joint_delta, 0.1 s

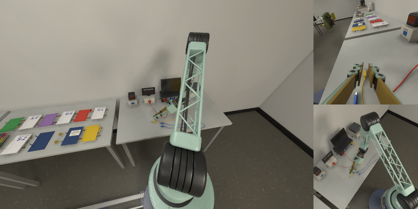R joints 69 65 114 -117 -54 20, 449 -415 70, 55 59 -59, 56 -78 -27, 19. Torso joints 276. Base. Camera 28 143 911, 42 -59 -69, -81 -59 0

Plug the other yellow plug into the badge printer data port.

R497507488485497506500 B500500500
